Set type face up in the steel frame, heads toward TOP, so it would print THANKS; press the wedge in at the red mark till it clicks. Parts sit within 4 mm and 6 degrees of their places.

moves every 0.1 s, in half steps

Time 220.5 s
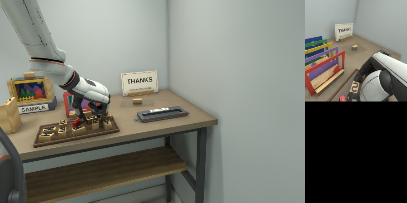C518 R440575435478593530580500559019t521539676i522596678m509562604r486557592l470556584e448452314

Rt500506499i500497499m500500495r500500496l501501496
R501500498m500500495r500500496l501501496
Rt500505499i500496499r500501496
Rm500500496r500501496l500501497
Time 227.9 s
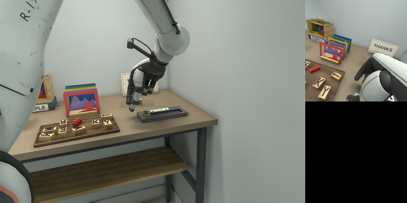C518 R477563436464593491473499596030t521531677i521602678m509562605r486557593l470556585e477461327

R409492463498502501500
R408500461498504501500
R406504461
R414508466
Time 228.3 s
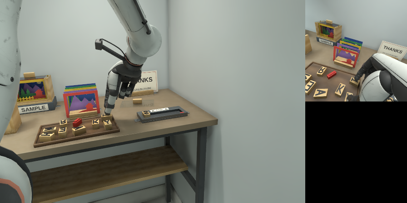C518 R457564428464593491475500597030t521531677i521602678m509562605r486557594l470556585e468454318

R427510470499502502500
R450514478
R476518488
R492514494
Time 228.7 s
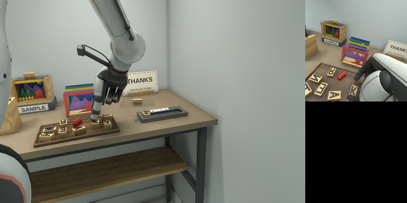C518 R448567424463593491476500597030t521531677i521602678m509562605r486557594l470556585e464452315

R499504498500500500500
hold
hold
hold
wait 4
